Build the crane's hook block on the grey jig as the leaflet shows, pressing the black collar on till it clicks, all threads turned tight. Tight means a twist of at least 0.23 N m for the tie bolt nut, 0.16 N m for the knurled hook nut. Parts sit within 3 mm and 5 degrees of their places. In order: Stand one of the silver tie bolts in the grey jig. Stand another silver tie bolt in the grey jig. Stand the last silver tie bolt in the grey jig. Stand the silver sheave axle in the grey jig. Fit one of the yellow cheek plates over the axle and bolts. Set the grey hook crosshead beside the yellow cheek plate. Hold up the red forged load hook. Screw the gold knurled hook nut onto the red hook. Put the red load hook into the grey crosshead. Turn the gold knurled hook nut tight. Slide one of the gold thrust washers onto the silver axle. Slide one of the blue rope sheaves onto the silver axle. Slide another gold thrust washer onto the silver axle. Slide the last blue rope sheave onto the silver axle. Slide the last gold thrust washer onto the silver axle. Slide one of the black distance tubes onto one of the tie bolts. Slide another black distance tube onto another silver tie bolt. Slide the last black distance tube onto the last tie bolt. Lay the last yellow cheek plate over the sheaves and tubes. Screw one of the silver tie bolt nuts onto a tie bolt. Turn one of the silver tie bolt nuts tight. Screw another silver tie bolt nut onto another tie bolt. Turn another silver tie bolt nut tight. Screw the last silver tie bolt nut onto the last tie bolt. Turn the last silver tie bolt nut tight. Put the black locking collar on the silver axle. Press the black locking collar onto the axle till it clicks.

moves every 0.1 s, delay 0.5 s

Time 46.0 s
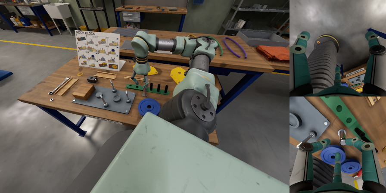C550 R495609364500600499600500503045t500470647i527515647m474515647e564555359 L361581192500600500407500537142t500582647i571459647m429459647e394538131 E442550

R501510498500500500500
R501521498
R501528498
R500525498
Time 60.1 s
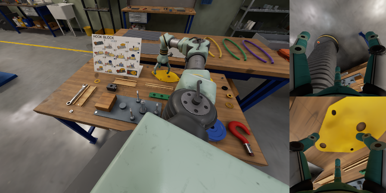C550 R533629425499600500507500400102t500440647i552530647m449529646e559557361 L361581192500600500407500537142t500582647i571459647m429459647e393538131 E442550

R501512497
R501518496
R501519497
R500517498
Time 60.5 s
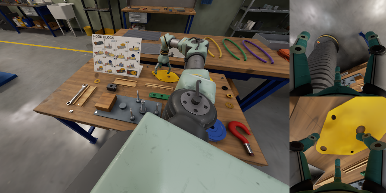C550 R534629426500600500506500400102t500440647i552530647m449529646e558557361 L361581192500600500407500537142t500582647i571459647m429459647e394538131 E442550

R500514499
R500509499
Rt500506500i495497500m505497500
R501508499499500500500
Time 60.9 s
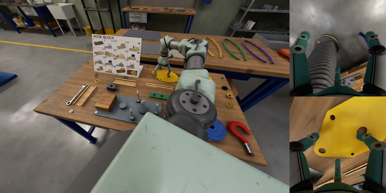C550 R534633425500600500506500400105t500440647i552530647m448530647e558558361 L361581192500600500407500537142t500582647i571459647m429459647e394538131 E442550

Rm506497501
Rt500505500i493497501m506496501
hold
Rt500500501
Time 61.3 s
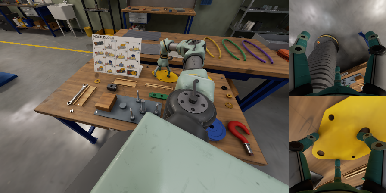C550 R534636426500600501506501400105t500439647i553530646m448530646e557559362 L361582192500600500407500537142t500582647i571459647m429459647e394538132 E442550

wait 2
Ri497500501
Rt500510500i485493501m514493501
Rt500529497i462480494m537479493
Rt500546489i443469479m555469478
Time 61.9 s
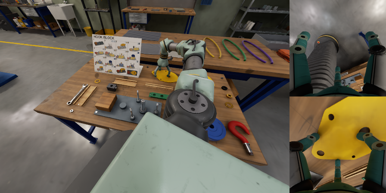C550 R534636426500600500506500400104t500440646i553529646m449530646e557559363 L361582193500600500407500537142t500582647i571459647m429459647e394538132 E442550

Rt500549486i439467473m558467472
hold
hold
Rt500549486
hold
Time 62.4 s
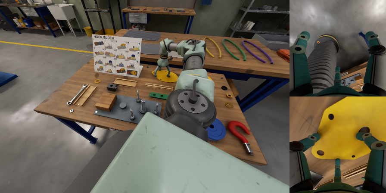C550 R534636426500600500506500400099t500443647i552528646m451528646e557559363 L361582193500600500407500537142t500582647i571459647m429459647e394538133 E442550

hold
R501504500
R501499500
R501495500
R501490500
R501485499
R501479499
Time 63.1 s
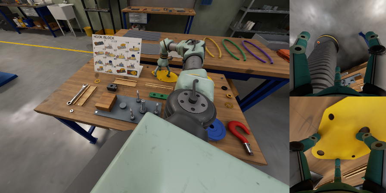C550 R534636426500600500506500400099t500443646i552528646m451528646e556559363 L361582193500600500407500537142t500582647i571459647m429459647e394538133 E442550

R500473497
R500470497i440466471m559467471
R500471497
hold
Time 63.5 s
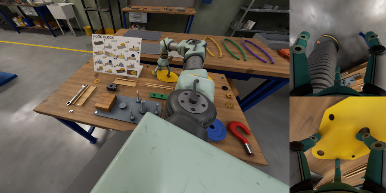C550 R534635425500600499506499400099t500444646i551529647m450528646e557559361 L361581192500600500407500537142t500582647i571459647m429459647e393538131 E442550

hold
hold
R500494498
hold
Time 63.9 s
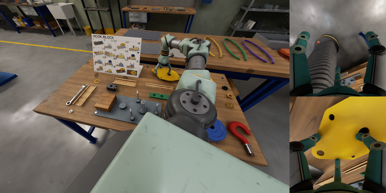C550 R534629425499600500506500400099t500444646i551529647m450528646e560558360 L361581192500600500407500537142t500582647i571459647m429459647e394538130 E442550

hold
R500494497499500497500
R499494496
R499494496
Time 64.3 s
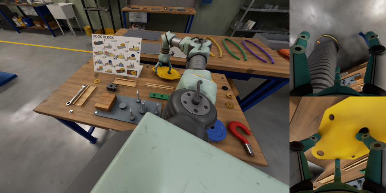C550 R534627425498600500506500400099t500444646i551529647m450528646e560557359 L361581192500600500407500537142t500582647i571459647m429459647e394538130 E442550

hold
hold
hold
R500489497 Lt500494500i495503500m505503500
R499484497 Lt500488500i489506500m511506500
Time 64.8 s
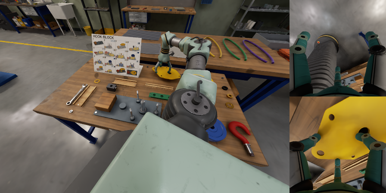C550 R534627425499600500506500400099t500444646i551529647m450528646e560557359 L361581192500600500407500537142t500582647i571459647m429459647e394538130 E442550

R498478496 Lt500489500i490506500m510506500
R496473495499499498500 Lt500491500i491505500m509505500
R494470494 Lt500494500i490506500m510506500
R493468493499498498500 Lt500495500i490506500m510506500
R491468491 Lt500495500i491505500m509505500
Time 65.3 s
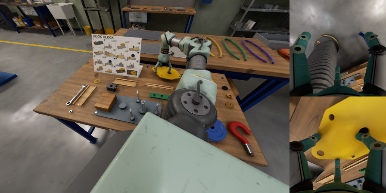C550 R534626424499600500506500400099t500444646i551529647m450528646e560557359 L361581192500600500407500537141t500578647i568461647m432461647e394538130 E442550

R489468490 Lt500493500i490506500m510506500
R487469488500499498500 Lt500492500i490506500m510506500
R485470488 Lt500492500i490506500m510506500
R484472487500498498500 Lt500492500i496502500m504502500
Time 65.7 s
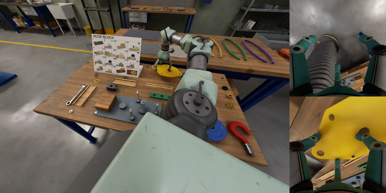C550 R533619424500600500507500400099t500444646i551529647m450528646e561556359 L361581192500600500407500537112t500566647i555468647m445469647e394538130 E442550

R483473486 Lt500491500i496502500m504502500
R482475485499498499500 Lt500491500
R481476484 Lt500501500
R480477484 Lt500491498i484509496m516509496
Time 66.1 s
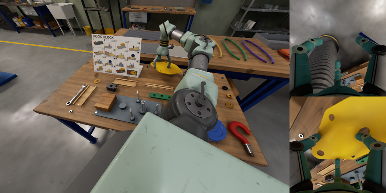C550 R529611421500600500508500400099t500444646i551529647m450528646e562555358 L361581192500600500407500537088t500558647i543475647m457475647e394538130 E442550

R480478483499499498500 Lt500496500i499501500m501501500
R479479483 Lt500489499i490506498m510506498
R479480483499498498500 Lt500500501i507496501m493496501
R478481483
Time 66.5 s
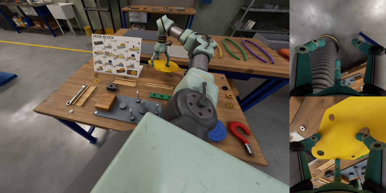C550 R524605417500600500510500400099t500444646i551529647m450528646e562554358 L361581192500600500407500537075t500547647i538478647m462478647e394538130 E442550

R478482482500498499500 Lt500503500
R478483482
R477483481
R477484482499499498500
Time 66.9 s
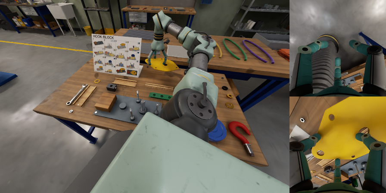C550 R518599413500600500511500401099t500444646i551529647m450528646e561553359 L361581192500600500407500537057t500540646i530483646m470483646e394538130 E442550

R477485481499498498500
R477486482
R477487481
R477487481499499499500
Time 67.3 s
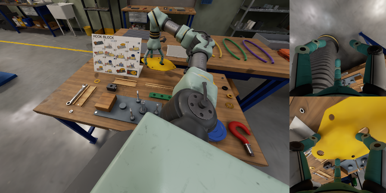C550 R511595408500600500512500401099t500444646i551529647m450528646e560553359 L361581192500600500407500537069t500543646i537479646m463479646e394538130 E442550

R476487481499499499500
R476488481
R476489481499498498500e485493504
R476490480e485492504
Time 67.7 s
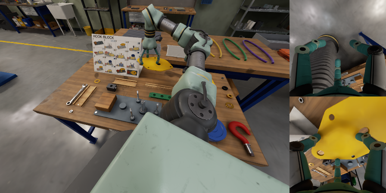C550 R504592403500600500514500401099t500444646i551529647m450528646e558552361 L361581192500600500407500537069t500543646i537479646m463479646e394538131 E442550

R476490480e485493504
R476490480500499498500e484493504
R476491481e484494504
R476491481499498498500e483495504
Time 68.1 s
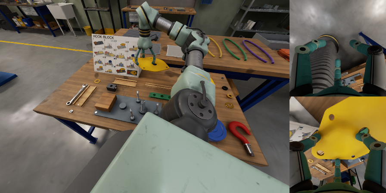C550 R496590398500600500515500401099t500444646i551529647m450528646e554550362 L361581192500600500407500537069t500543646i537479646m463479646e394538131 E442550

R476491481e482494504
R475492480499498498500e481494504
R476493481e480493504
R476493481e480495504
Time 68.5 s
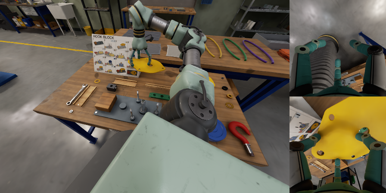C550 R489589392500600500517500401099t500444646i551529647m450528646e551549363 L361581192500600500407500537069t500543646i537479646m463479646e394538131 E442550

R476493481499499498500e479496504
R476494480e478497504
R476494480499498498500e479495503
R476495480e478495503
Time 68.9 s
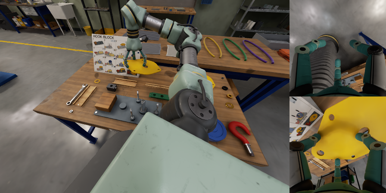C550 R481588387500600500518500402099t500444646i551529647m450528646e546548364 L361581192500600500407500537069t500543646i537479646m463479646e394538131 E442550

R476495481e476496503
R475495481500499498500e475497503
R476496481500499498500e477497502
R476497480e476497502
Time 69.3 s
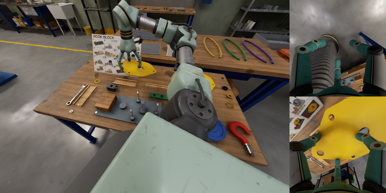C550 R474588382500600500519500402099t500444646i551529647m450528646e541547365 L361581192500600500407500537069t500543646i537479646m463479646e394538131 E442550

R476497481500498498500e476496501
R476497480e476496501
R476499481e473499501
R476499481499499498500e474498500
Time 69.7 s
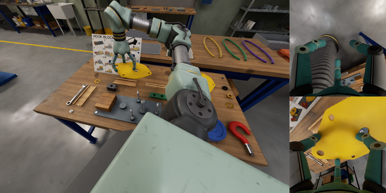C550 R466588376500600500521500402099t500444646i551529647m450528646e535546366 L361581192500600500407500537069t500543646i537479646m463479646e394538131 E442550

R476500481e474500500
R477500481499499498500e474499499
R477500481e474500499
R477501481500498498500e475502499
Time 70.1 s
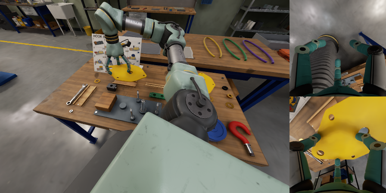C550 R458588371500600500522500403099t500444646i551529647m450528646e528545367 L362581192500600500407500537069t500543646i537479646m463479646e394538131 E442550

R477502482e474501498
R477503482e473500497
R478504482499499498500e475503497
R478504482499499498500e473503496
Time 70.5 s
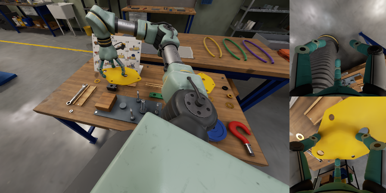C550 R451590365500600500523500403099t500444646i551529647m450528646e521546367 L362581192500600500407500537069t500543646i537479646m463479646e394538131 E442550

R478504482499498498500e474503496
R478506483e473504495
R479507483e474505495
R479508483500499499500e476506495
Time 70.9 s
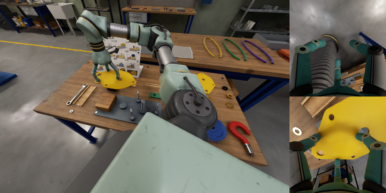C550 R444592360500600500525500403099t500444646i551529647m450528646e513547367 L362581192500600500407500537069t500543646i537479646m463479646e394538131 E442550

R480510483e475506494
R481510484500498499500e476507494
R482513485e478509494
R483513486e477508493 L501498499
